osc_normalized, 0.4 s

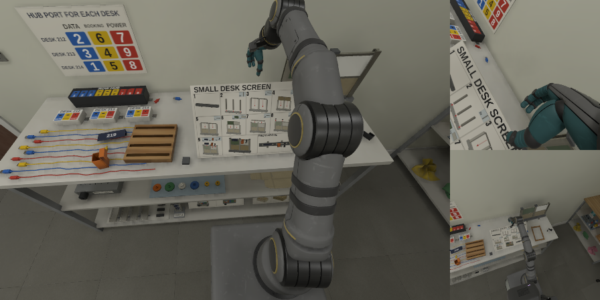R 612 18 337, 0 -4 -100, 96 28 -1, 44, tips 12 11 104, 18 68 105, 3 68 105. Base. Camera 13 156 694, 59 -4 -81, -6 -100 0

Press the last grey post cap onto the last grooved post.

[0.001, 0.005, 0.000, 0.000, 0.000, 0.000, -0.10, 0.000, 0.000, 0.000, 0.000, 0.000, 0.000, 0.000, 0.000, 0.000, -0.244, 0.475, -0.004]
